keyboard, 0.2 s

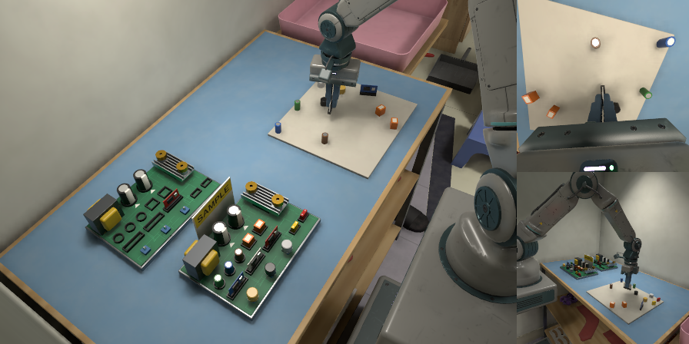R 141 715 839, 0 100 1, -96 0 30, 3. Base. Camera 774, -5 76 65, 100 6 0

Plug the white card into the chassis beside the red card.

> a33 r14 s25 e1 x3
